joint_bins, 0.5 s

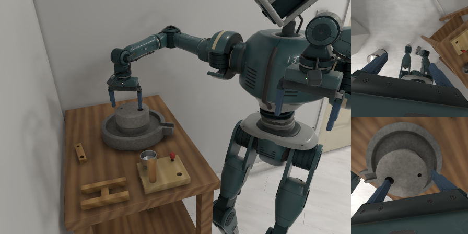R joints 81 108 -84 109 -88 86 -27, 277 -542 147, 0 0 -100, 48 -88 0, 107. L joints 108 45 -71 122 -61 108 -96, 316 156 332, 0 0 -100, 0 -100 0, 110. Torso joints 433. Base. Camera 957 278 666, -68 -55 -49, -62 78 -3

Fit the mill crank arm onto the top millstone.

124 67 149 64 121 147 83 179 128 128 128 128 128 128 128 255 128 128 128 128
